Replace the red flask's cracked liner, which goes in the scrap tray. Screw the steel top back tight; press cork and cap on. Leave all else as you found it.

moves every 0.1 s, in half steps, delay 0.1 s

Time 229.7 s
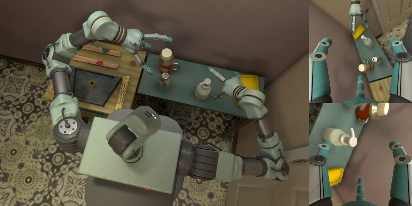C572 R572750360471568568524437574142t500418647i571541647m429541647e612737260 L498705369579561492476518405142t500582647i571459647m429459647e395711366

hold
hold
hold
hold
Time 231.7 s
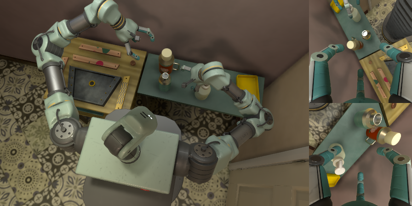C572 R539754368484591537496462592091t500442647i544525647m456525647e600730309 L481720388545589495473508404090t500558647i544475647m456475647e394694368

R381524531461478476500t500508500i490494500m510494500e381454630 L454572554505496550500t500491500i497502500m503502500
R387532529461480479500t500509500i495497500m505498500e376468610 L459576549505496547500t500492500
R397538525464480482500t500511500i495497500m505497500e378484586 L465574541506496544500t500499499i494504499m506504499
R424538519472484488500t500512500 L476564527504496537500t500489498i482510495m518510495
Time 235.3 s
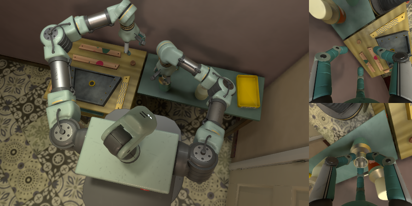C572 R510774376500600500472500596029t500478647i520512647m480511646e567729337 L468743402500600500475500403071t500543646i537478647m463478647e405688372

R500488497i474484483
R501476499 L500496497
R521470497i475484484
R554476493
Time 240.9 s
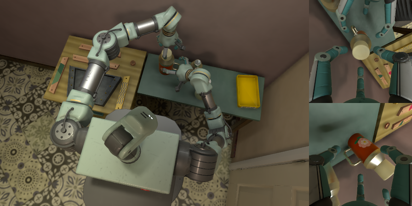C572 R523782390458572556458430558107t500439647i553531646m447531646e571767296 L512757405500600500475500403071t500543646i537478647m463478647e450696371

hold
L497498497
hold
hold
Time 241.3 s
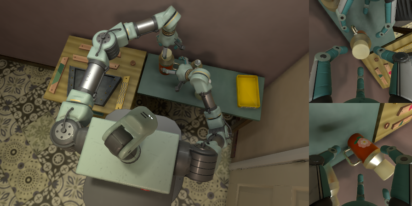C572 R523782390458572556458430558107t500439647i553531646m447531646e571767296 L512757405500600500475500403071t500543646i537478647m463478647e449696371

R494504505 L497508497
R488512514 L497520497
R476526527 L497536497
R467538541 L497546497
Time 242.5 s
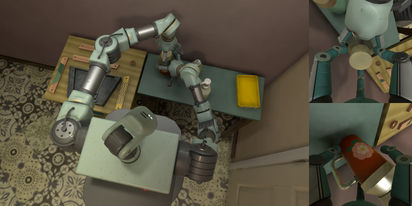C572 R514793402459572556457431558107t500439647i553531646m447531646e559768304 L511768405500600500475500403071t500543646i537478647m463478647e450703371

Rt500506500i496498500m504498500 Lt500496500i496502500m504502500
Rt500514500i489494500m511494500 L499496499500498500500
Rt500512500i489494500m511494500 Lt500496500i496503500m504503500
Ri490494500m509494500 Lt500496500i496503500m504503500
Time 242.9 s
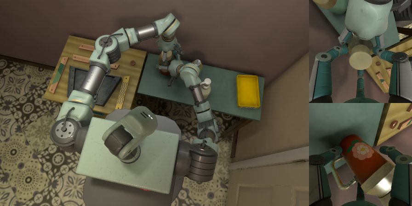C572 R514793402459572556457431558097t500445647i549528646m451529646e559768304 L511768405500600500475500403065t500541646i535480647m465480647e450703371

Rt500494500i499500500m501500500 L499498496t500496500i496503500m504503500
Rt500504500i483490498m517490498 Lt500496500i495502500m505502500
Rt500520497i467481491m534481491 Lt500496500i495502500m505502500
Rt500532492i455475482m545475482 Lt500496500i495502500m505502500
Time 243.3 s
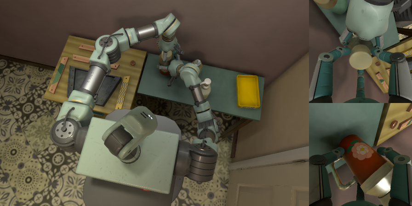C572 R514793402459572556457431558086t500449647i545524646m455524646e559768304 L512768405500600500476500403053t500536646i530483647m470483647e450703371

Lt500501500i499501500m504503500
Rt500527494i456478483m543478483 Lt500499500i499501500m501501500
R499502499t500521496i459480486m540480486 L497498500t500487496i483510493m515509494
Rt500517497i463483489m536483489 Lt500474490i468517483m529516484
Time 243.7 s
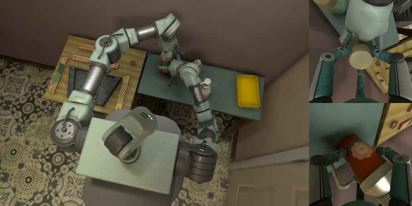C572 R514793401460573555456431558081t500454646i545523646m457523646e559768304 L512768404500600500476500403051t500536647i529484647m473485647e450703371

R499506499t500514498i466485491m533485491 Lt500466484i459522473m538521474
R500510497t500513499i468486492m531487492 Lm536521475
R500514497t500512499i469487493m530487492 L499492499t500468485i461523474
R500516497t500511499m530488493 L499490499
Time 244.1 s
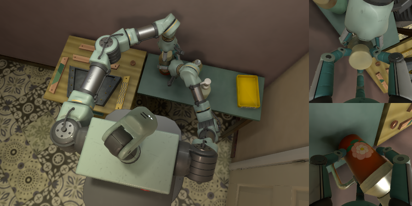C572 R514793402459573555456431558082t500454646i545524646m456523647e559768304 L512768405500600500476500403046t500532646i527484646m475485646e450703370

R500520497i469487493m531487492 L499484499
R500520497 L499478499
R500520497i467485492m532485491 L499480499
Rt500511499i464482490m533484490 L499480499
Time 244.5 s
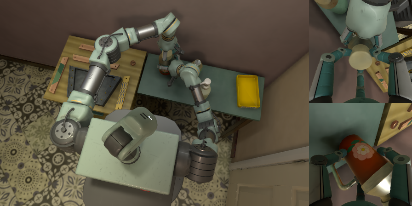C572 R514794401459572556457431558082t500455645i545526646m457526647e559768304 L511766405500600500476500403046t500532646i527484646m475485646e450702371

Rt500512499i468481492m531482492 L499478499e499494499
L499476499e499496499
R499516499 L499478499
R499512499t500510499i470482492m529484492 L499484499
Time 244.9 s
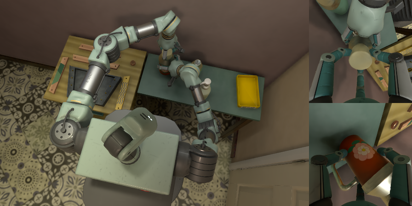C572 R514794401459572556457431558081t500457645i545527646m456525647e559768304 L512763404500600500476500403046t500532646i527484646m475485646e450700371

R499510499t500508499i471482493m528485493 L499488499
R497508497t500507500i472483494m527486494 L499492499
Rt500506500i473484494m526487494
Ri474484495
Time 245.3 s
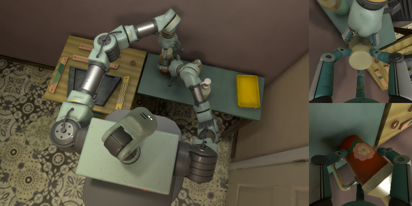C572 R514794402460573555457431558081t500456645i545527647m456524647e559768304 L512761404500600500476500403046t500532646i527484646m475485646e450699371

Rm526488495
Rm526488494 Li462525474
Rt500507499i473484494
hold
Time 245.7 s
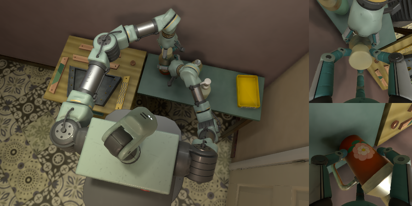C572 R514794402460573556457431558082t500456646i545526647m456523647e559768304 L511761405500600500476500403046t500532646i527484646m475485646e450699371

L499490499
L497476497
Rt500508500i472484494m527488494 L486462485
L467458465
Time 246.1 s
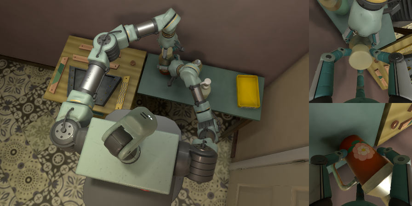C572 R514794402459573556457431558082t500456645i545526647m456523646e559768304 L512759405500600500476500403046t500532646i527484646m475485646e450698371

L447476443500502500500
L429512427
L424548418499504499500
L424576418
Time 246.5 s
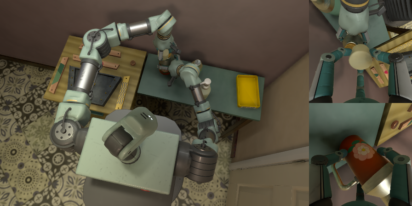C572 R514794402459573556457431558081t500456646i545526647m456524646e559768304 L505755397500600500475500403046t500532646i527484646m475485646e439697373

L431590423e418578491
Rt500507499i473485494 L436600428500502500500e431582485
Re490506495 L443606436e443584480
L450612443500502500500e450582476
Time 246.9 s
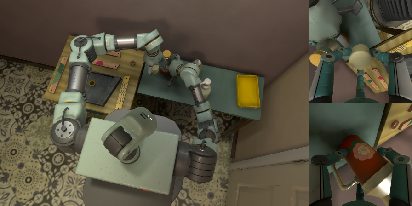C572 R514794402459573556457431558081t500456646i545526647m456524646e559768304 L493770384500600500474500404046t500532646i527484646m475485646e424708373

L458618452499502501500e463584472
L467622462499504501500
L477612472
L485594484
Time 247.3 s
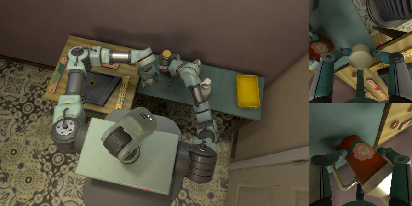C572 R514794402459573556456431558082t500456645i545526647m456524646e559768304 L485789376500600500472500404046t500532646i527484646m475485646e416722368

L492570491
L496548496
L499530496
hold
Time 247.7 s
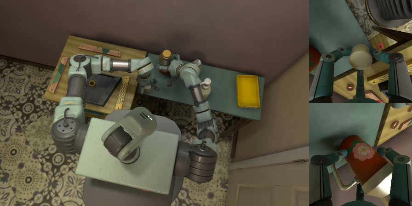C572 R514794402459573556457431558082t500456645i545526647m456524646e559768304 L483803374500600499472499404046t500532646i527484646m475485646e416730365

L501506499
hold
hold
Rt500508500i473484494m528489494 L499500499
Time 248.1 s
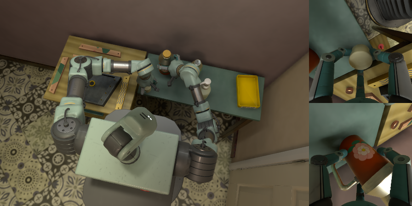C572 R514794402459573556457431558081t500456645i545526647m456524646e559768304 L484805374500600500471500404046t500532646i527484646m475485646e416731365

Lt500476490i470520482m528516484
Lt500491497i489508496m511506496
L499500499500498500500t500501500i501500500m499500500
Lt500502500i501499500m498499500
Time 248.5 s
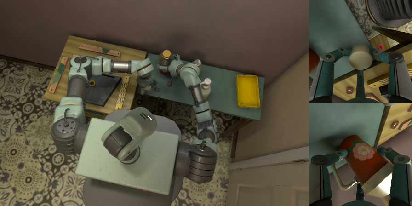C572 R514794402459573556457431558081t500456646i545526647m456524647e559768304 L484805374500600500471500404048t500533646i528484646m475485646e416731365

Lt500503500i502499500m498499500
Rt500507499i474485494m526489494 Lt500503500i503498500m497498500
L500496500t500508500i507496500m491495500
L501482499t500506500
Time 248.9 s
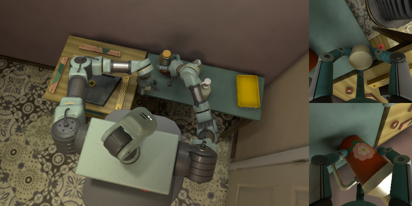C572 R514794402459573555457431558082t500456645i546526646m456524646e559768304 L483805374500600500472500404055t500537646i531482646m472483646e416731364

L501462499500502500500t500503501i504498500
L501432501m497499500
L505402506e498448521
L514380515
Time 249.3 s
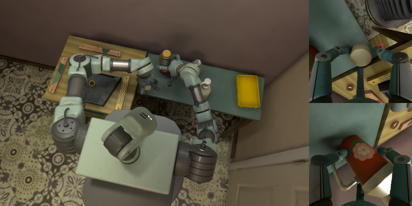C572 R514794402459573556457431558082t500456645i546526646m456524646e559768304 L484800374500600499472499404067t500542646i536479646m464479646e415728366

L523370525500498500500
Ri473484494m527489494 L535372538
L545376548500498500500
L555384559500498500500
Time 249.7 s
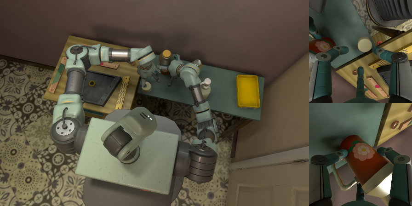C572 R514794402459573556457431558082t500456645i545526646m456524646e559768304 L488778379500600500472500404067t500542647i536479646m464479646e419712372

L561390566500498500500e573426517
L568402573500498500500
L574416579500498500500
L580442586
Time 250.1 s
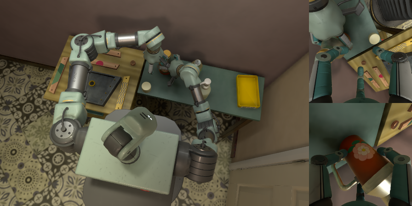C572 R514794402459573556457431558081t500456645i546526646m456524646e559768304 L497762388500600500473500404067t500542647i536479646m464479646e428703374

R500508497501500501500 L578474586
L560516564501498499500
L535546541
Ri472485494 L514560517
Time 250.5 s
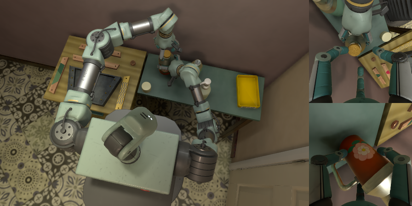C572 R514794402459572556457431558081t500456645i546526646m456524646e559768304 L510756402500600499474499403067t500542647i536479646m464479646e446696372

L501556507
L499536501
hold
hold
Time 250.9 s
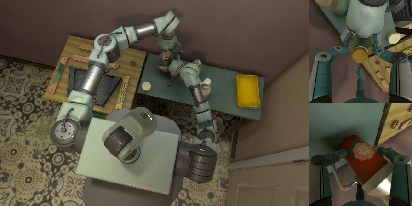C572 R514794402459572556457431558082t500456645i546526646m456524646e559768304 L511765405500600500475500403067t500542647i536479646m464479646e450701371

hold
hold
L500498497500498500500t500496500i496502500m503502500
Lt500495500m504502500
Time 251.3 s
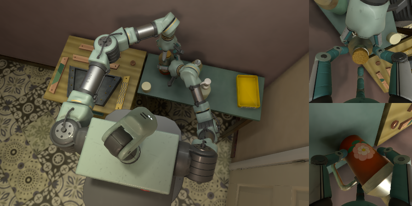C572 R514794402459572556457431558081t500456645i546526646m456524646e559768303 L511766405500600500475500403067t500541647i536479646m464479646e450702371

Lt500495500i496502500
Lt500495500i496502500m504502500
Lt500495500i496502500m504502500
Lt500495500i496502500
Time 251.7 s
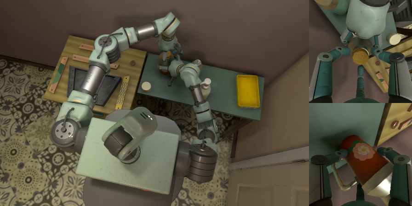C572 R514794402459572556457431558081t500456645i546526646m456524646e559768304 L512766405500600500475500403056t500535647i531482646m468482646e450702371

Lt500495500i496502500m504502500
Lt500495500i496502500
Lt500495500i496502500m503502500
Lt500495500i496502500m503502500
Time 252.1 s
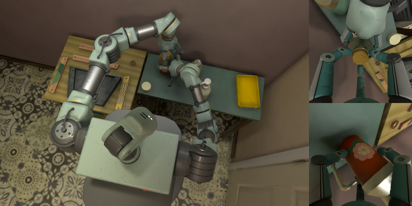C572 R514794402459572556457431558082t500456645i546526646m456524646e559768304 L512766405500600500475500403046t500529647i527484646m472484646e450702371

Lt500499500i496502500m503502501
R499510496 L500498500i496503500m503502500
R499512496 L500494500i501500500m504502500
R499514496i472486494 L499492499i501500500m505502500
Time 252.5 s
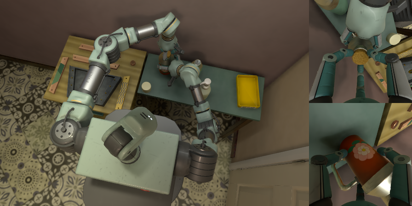C572 R514794402459572556457431558081t500457645i546527646m456524646e559768303 L512766405500600500475500403040t500528647i524486647m475486647e450702371

L499486499t500486495i485508493m514508494
R499516496 L499482499t500476489i473516485m525515485
L499478499t500478490i474515486m524514486
L500472500t500476488i472517483m527516483e508492500
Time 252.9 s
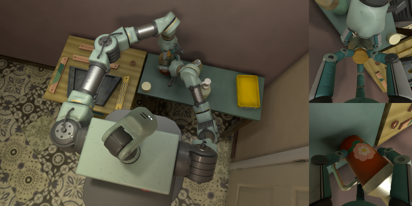C572 R514794402459572556457431558081t500457645i546527646m456525646e559768303 L512765404500600500475500403036t500526647i522487646m478487646e450701371

L499476499
Rt500504501 L499478499m526517484
R500512497 L499482499t500477489
R499510496 L499484499
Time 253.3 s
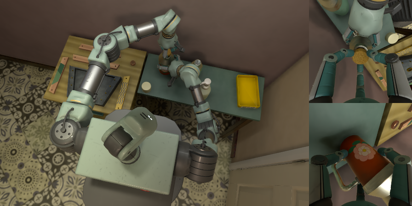C572 R514794402459572556457431558082t500458645i546528646m456525646e559768303 L512761405500600500475500403035t500525646i522487646m478486646e450699371

R499508499 L499488499
R497506497t500505500i473485495m526487495
hold
L497496497
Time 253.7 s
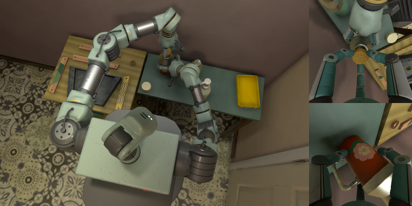C572 R514794402459572556457431558082t500457646i546527646m456525646e559768303 L512759405500600500475500403035t500525646i522487646m478487646e450698371

hold
hold
hold
Rt500504500i479489497m519491497 L497484497
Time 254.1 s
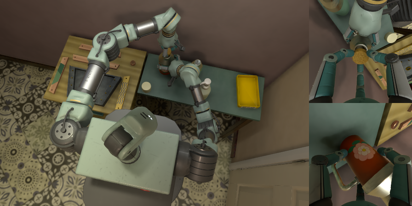C572 R514794402459572556457431558082t500457646i546527646m456525646e559768303 L512759404500600500475500403035t500525646i522487646m478487646e449698371

Rt500501500i493496500m507497500 L492474491
Rt500499500i501500500m499500500 L471476469
Rt500498500i502501500m498501500 L450492446500502500500
Rt500496500i502501500m498501500 L432522427
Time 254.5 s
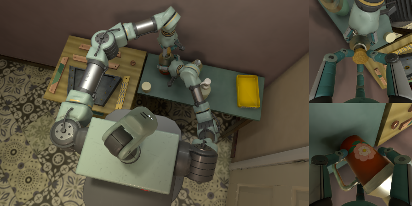C572 R514795401459573556457431558085t500456646i548528646m454525647e558768303 L510756402500600500475500403035t500525646i522487646m478487646e443696373

R499496499t500495500i503502500m497502500 L425548420e405550507
R500486497t500487501i507504500m493505500 L425570417500502500500t500474487i470520480m529520480e412566500
R502480496i505502500 L429582418499504501500t500477489i473518483m525518484e420570493
R502480496i501500500m498502500 L433590423e428570488
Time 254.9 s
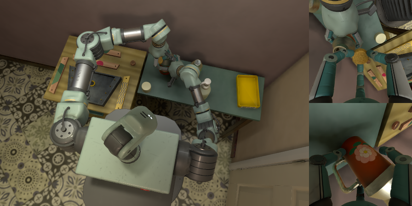C572 R514795401459572556457431558095t500449646i551530647m451528647e559768303 L499762391500600500474501403035t500525646i522487646m478487646e431702374

Ri498498500 L437594427i473518484e434572482
L441596434500504500500e439574478
L447596440
L461584455
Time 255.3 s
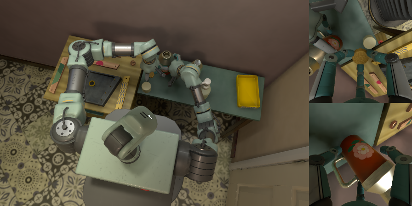C572 R514793401459572556457431558102t500442647i552530647m448530647e559768303 L488780378500600500472500404035t500526646i522487646m478487646e417717370

R502494496 L476570471
R510482485 L488552484
R521470470 L496536493
R528458460 L499520496
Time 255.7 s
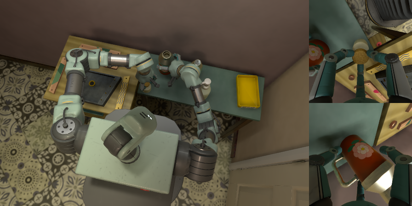C572 R515792400459572556457431558102t500442647i552530647m449530647e560768303 L484791374500600500472500404035t500526646i522487646m478487646e414723368

R530454456
R527460461 Lt500475488i473519482m527519482
R518470470 Lt500472486i469521479m531521479
R511482482 Lt500469483i466523475m534522475
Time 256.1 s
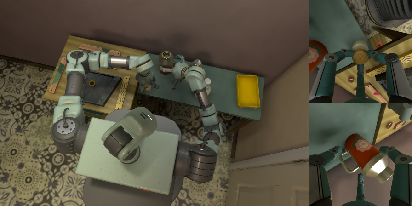C572 R519786394459572556457431558102t500442647i552530647m449530647e566768299 L484793373500600500472500404035t500526646i522487646m477487646e414724367

Lt500468482i465524474m535523473
hold
hold
Rt500504500i496498500m503498500 Lt500475488i472519482m528518482
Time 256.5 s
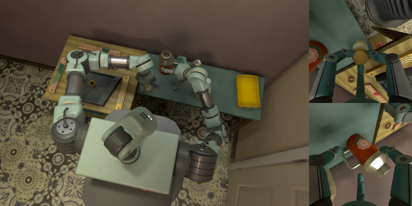C572 R521784392459572556457431558102t500442647i552530647m449530647e568767298 L484793373500600500472500404035t500525646i521487646m478487646e414724367

Rt500511500i490494500m510494500 Lt500491497i490507496m511507496
Rt500511500i489494500m510494500 Lt500501500i501500500m499500500
Ri490494500m510494500 Lt500502500i502499500m499499500
Rt500504500i490494500m510494500 Lt500503500i502499500m498499500
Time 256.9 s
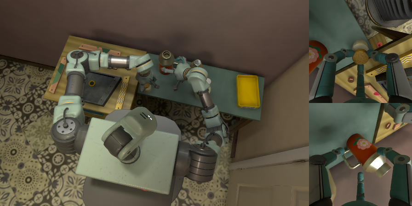C572 R521784392459572556457431558084t500451647i544525647m456525647e568767298 L484793373500600500472500404037t500527646i522487646m476487646e414724367

Rt500508500i490494500m510494500 Lt500504500i503498500m497499500
Rt500511500i490494500m511494500 Lt500513500i511494500m489494500
Rt500512500i490494500m510494500 L499496499t500519500i517490500m483490500
Rt500511500i495498500m505497500 Lt500524500i522487500m479487500
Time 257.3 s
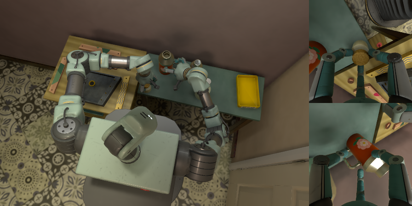C572 R521784392459572556457431558057t500462647i531518647m469518647e568767298 L484794373500600500472500404055t500537647i530483646m469483647e414724367

Rt500505500i496498500m504498500 Lt500519500i518490500m483489500
hold
Rt500505498i491495497m509495497 Lm495497500
Rt500501500i499499500m501499500
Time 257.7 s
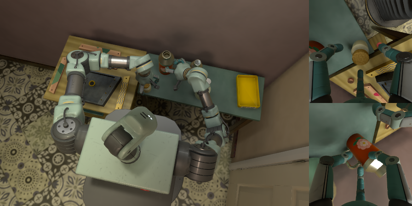C572 R521784392459572556457431558044t500469647i526515647m474515647e568767298 L483794373500600500472500404100t500559647i550471646m450471647e414724367

Rt500506499i494496498m507496498 Li501499500
R499496496t500500501i503502501m497502501
R500496486501502501500
R502496470504506504500
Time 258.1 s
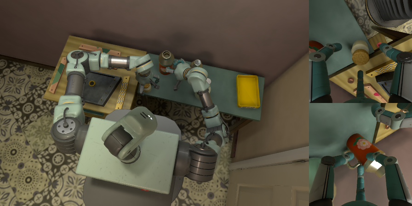C572 R521784392459572556457431558034t500473646i521512645m479512646e568767298 L483794373500600500472500404102t500559647i551471646m449470647e414724367

R503496445507512507500e497526435
R503500421511518512500t500499500e492536403 L500496497
R496512408511520515500e482544380 L500484497
R492526412512520516500 L500468497500498500500
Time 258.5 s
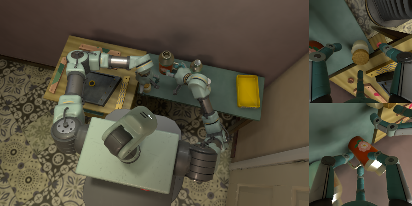C572 R521783385460569560463427558041t500472647i525515646m475514646e568771289 L483794373500600500472500404102t500559647i551471646m449470647e414724367

R489532442512516513500 L503442503500488500500
R488532473510512510500 L507420510500476500500
R492520494 L516404520500464500500e515456516
L529396531500458500500e528452518
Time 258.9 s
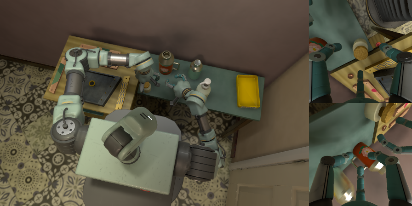C572 R520788374461561569475421556042t500471647i525515646m475514646e564777271 L484786374500600500477500403102t500559647i551471646m449470647e414720369

R497502500 L541400544500456500500e543452517
L550408554500456500500
L559420563500456500500
L565432570500454500500
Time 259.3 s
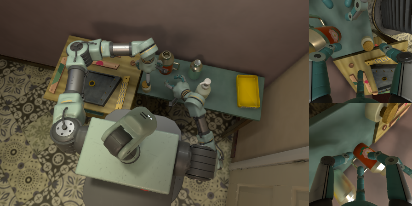C572 R520790374461560570476420556042t500471647i525515646m475514646e562777270 L490770381500600500501500400102t500559647i551471646m449470647e420712372

L569446577500454500500
L574458582500454500500
L572476580500458500500
L565494573501462499500
